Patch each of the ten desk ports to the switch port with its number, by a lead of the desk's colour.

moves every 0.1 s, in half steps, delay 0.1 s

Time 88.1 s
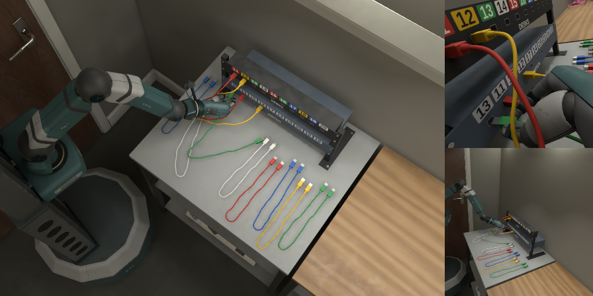C567 R504895465541553574587502450002t516535625i516559626m507545562e408798422

R506498502
R506500500
R504500500
R504500502
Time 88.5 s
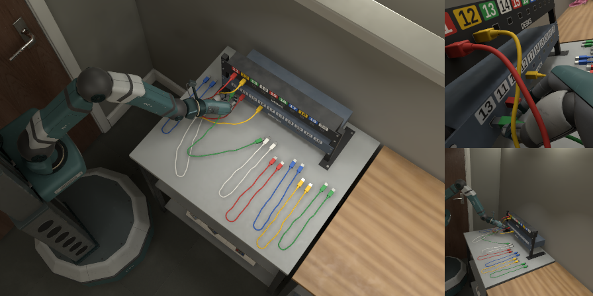C567 R505895465541553574587502450002t516535625i516559626m507545562e408799422

R504500506
R504500506
R504500504t501510497i502490497
R502500502500500498500t501512496i502488496
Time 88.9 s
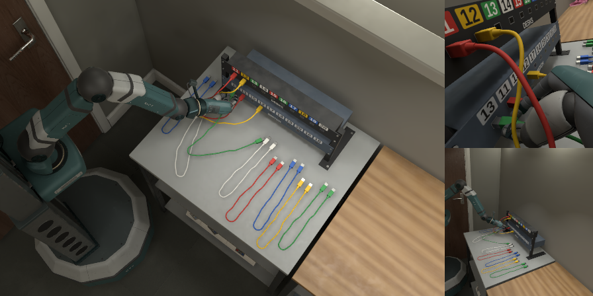C567 R505895466541553575587502451002t515535625i516559626m507545562e409799422

R502500502t501513495i502486495
R502500502500500500500t501515495i502484495
Rt502517494i503482493
Rt502518494i503481493
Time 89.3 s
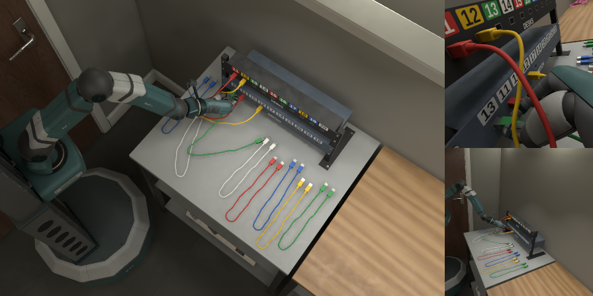C567 R505895466541552575587502451001t515536624i516559626m507545562e409799422

Rt503522491i504477490m500500501
R500500506t505534483i507466482
R497498512500498500500t506538480i508462478
R495498518t505537480i506462477
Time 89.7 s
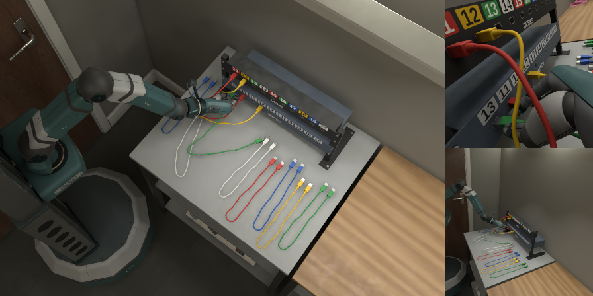C567 R505895466541552575587502451000t515537624i517559626m507545563e409799422

R492500519500496500500
R494500522t505538479i508461477
R498500526500496500500
R504500530
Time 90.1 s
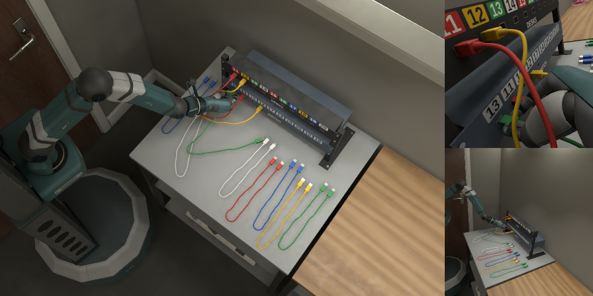C567 R505895468540552575588502452000t515537624i516559626m507545563e408799423

R507502535500496498500
R508502533500496498500
hold
hold
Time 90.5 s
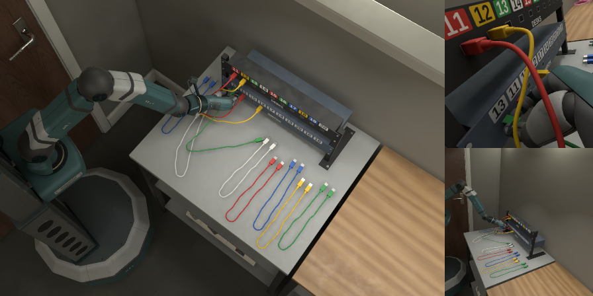C567 R506895470540552576588502452000t514538624i515560626m507545563e409800424

R499502508500500500500t506537480m500500499
R498502494t505527487i506469485m500499502
R499502492498502500500t502508496i502488495m499500504
R496500496t500494500i500503499m499497508
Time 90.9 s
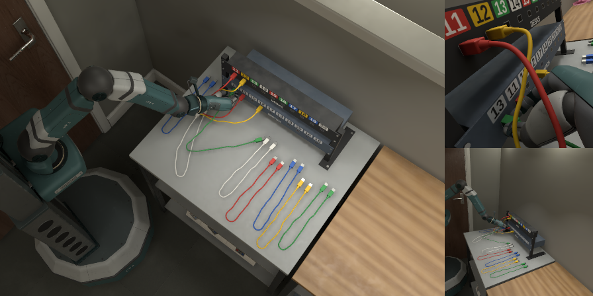C567 R506895469540552575588502452000t515537624i516560626m507545564e409800424

R494496494t499493501i499505500m500499508
R489488487t499493500i499506500m500500506
R487482481500502498500m500500502
R484478477500502500500t500496500i500501500m500500502
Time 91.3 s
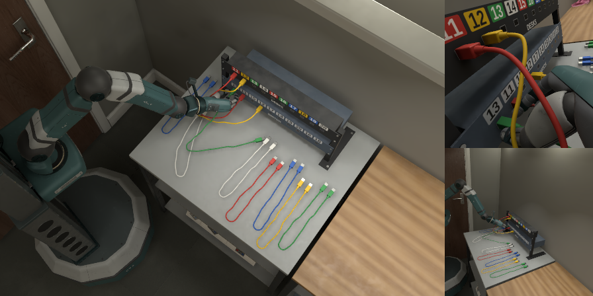C567 R504893467541553575587502451010t515529624i515565625m506543573e408798423

R478470468498504506500i500499500
R475462460495504510500t500499500
R475464462495504512500t500501500
R480474468495504512500
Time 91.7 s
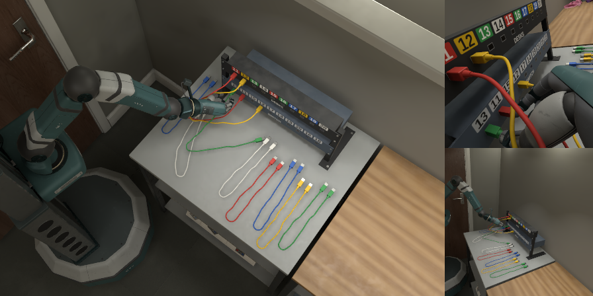C567 R499886458540556572585505448012t515527624i515565625m507543574e400790417

R486480475495502510500t501502500
R487486481496502506500
R493492489498500504500
hold
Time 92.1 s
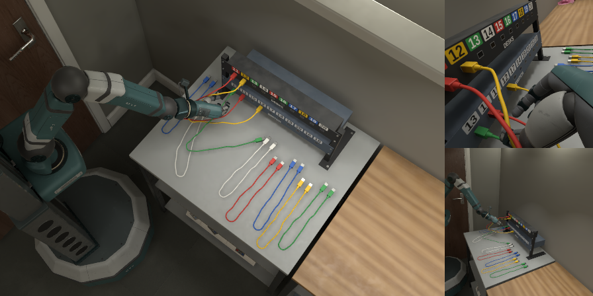C567 R497883454539560570584508447010t515529624i515564625m507543574e396786415

Rt500501501
hold
hold
hold
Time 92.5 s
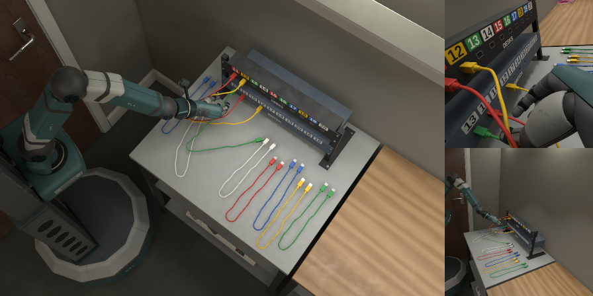C567 R497883454538560570584508447009t515529625i515564625m507543574e395786415

hold
Rt500500499
Rt500488499i500511500
Rt500476499i500523500
Rt500472499i500522500
Rt500477499
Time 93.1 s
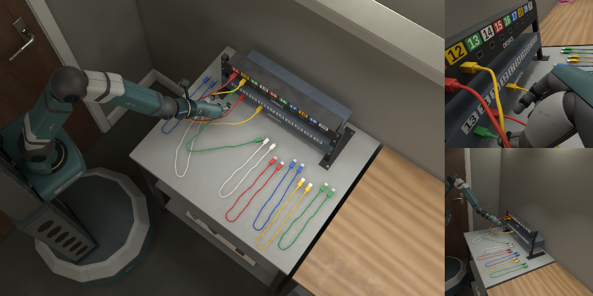C567 R497883454538560570584508447025t515519624i515576625m507543574e395786415

Rt500485498i500505500
hold
Rt499496499
Rt499499500
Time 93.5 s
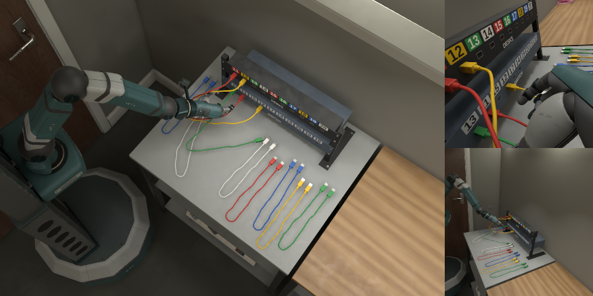C567 R497883454538560570584508447054t516497623i515589625m506543574e395786415

Rt499501500
Rt499503500
Rt499504500
Rt500504501
R494498494496498500500t500503501
R483494485490496501500t500503501
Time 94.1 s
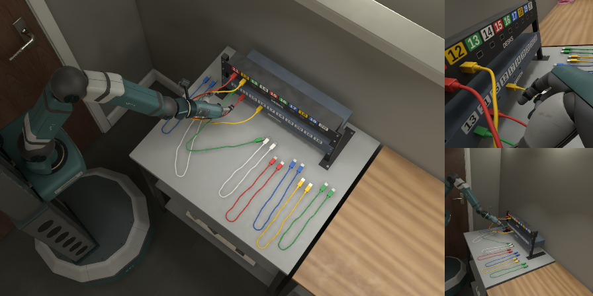C567 R496883454538561569585507447049t515502624i515589625m506543574e395786415

R470490470482492505500
R457488457473490508500t500502500
R450486450469486510500
R448484450467484512500
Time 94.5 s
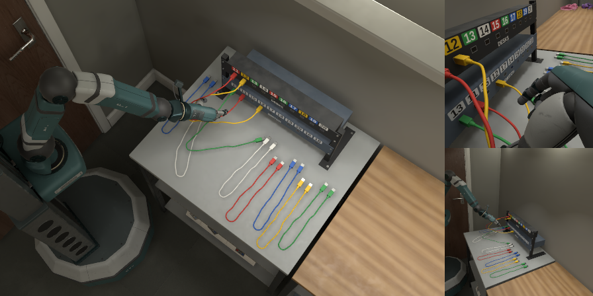C567 R489882447532572562587503451046t515505624i515589625m506543574e389782412

R453486454469484510500t500499500
R463490461477488508500
R472492472483490507500
R480494478487494507500
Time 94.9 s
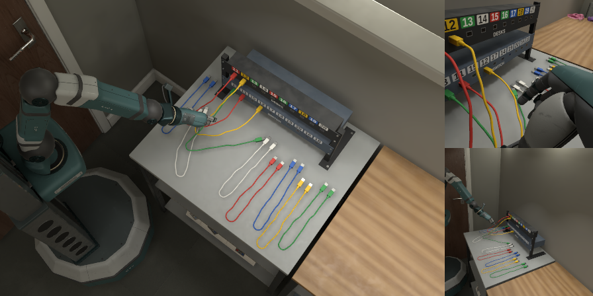C567 R479880437521585548592500460047t515505624i515589625m506543574e378776407

R489496487492496503500
R494500494496498502500
hold
hold
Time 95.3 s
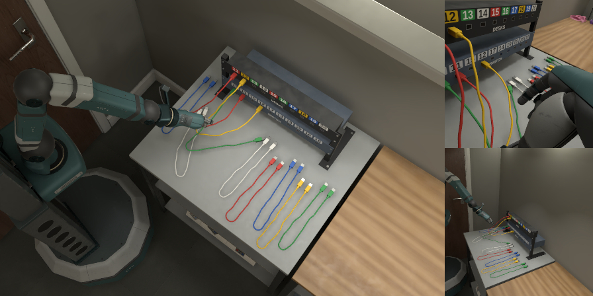C567 R477879435518587545593500462047t515504624i515589625m506543574e376776407

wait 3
R518510495504506496500t500505500i500494500
R539522491509510493500t500512500i500488500
R559536485515516491500i500488500
R574546480519520487500t500510500i500488500
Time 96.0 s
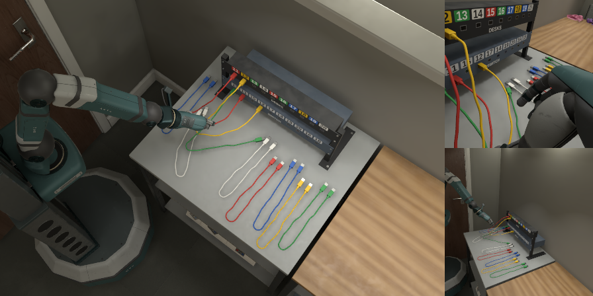C567 R481881434522585547591499459039t515509624i515583625m506543574e380777407

R580550476521522486500t500509500i500488500
R582552476521520484500t500509500i500488500
R582554478521520484500t500509500i500487500
R580558482521518484500t500510500i500494500
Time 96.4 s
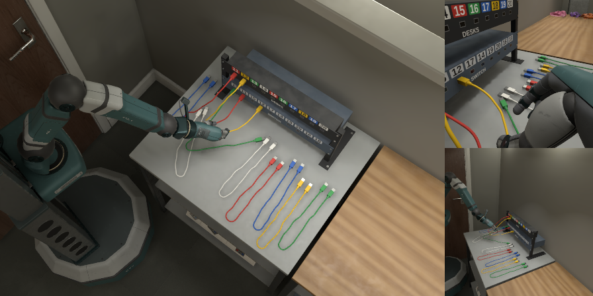C567 R498891431537575554584498446019t515522625i515568626m507543574e397786408

R579562486521516484500t501511500i501494500
R575562490521514484500t501504499i501493499
R563552493519512485500t501515495i503480493m500500497
R548542496515508489500t500505498i501495498m500500499
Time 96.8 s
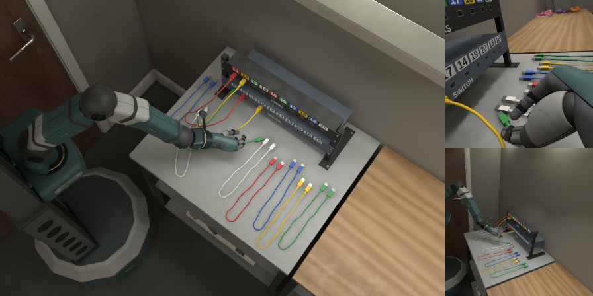C567 R515903429551562560577498436003t515533624i516558626m507543574e414802409

R534530497511506493500t501514495i502490495m500500498
R524522498508504495500t500497501i499504502m500500502
R512510499t500499500i500500501m500500497
R504504498t500497501i499503501
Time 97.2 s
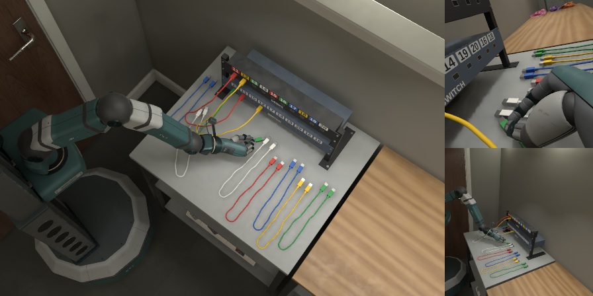C567 R523910428557553562574500432000t515539622i517551623m507543573e421812409

Rt500501501i500501500m500500501
Rt501510498i501492497m500500501
Rt502517494i503485493m500500497
Rt500497501i499506502m500500502
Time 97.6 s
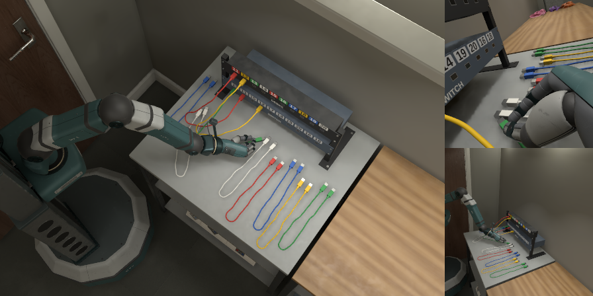C567 R524910428558553562574500432000t516539623i517551624m507543572e422813409

Rt500485502i498518502
hold
R504502502
R513510507
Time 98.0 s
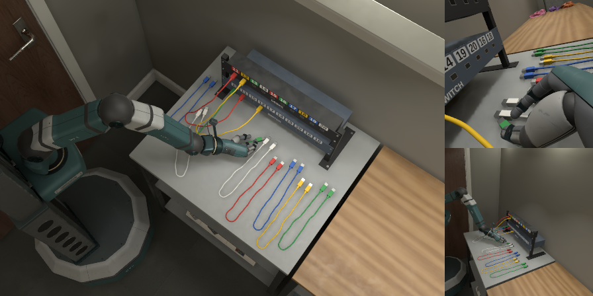C567 R524910428558553562574500432009t516529625i516564625m507543574e422813409

R517518509
R517524507
R512524505500500500500
R504522502t499500500
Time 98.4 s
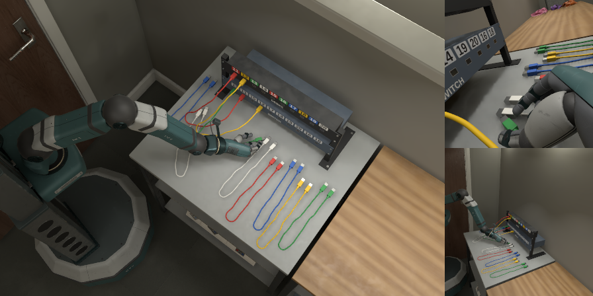C567 R527914430557553563574500433015t516526625i516568625m507543574e425818410

R502514500
R504506500
R508502501
R510502501
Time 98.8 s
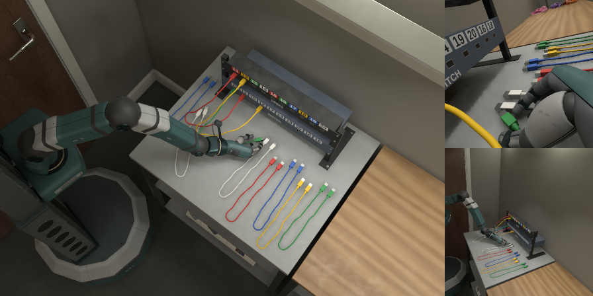C567 R528917430557553563574500433015t515525625i516568625m507543574e426820410

R508502501
R504506500
R504506502500500500500
hold
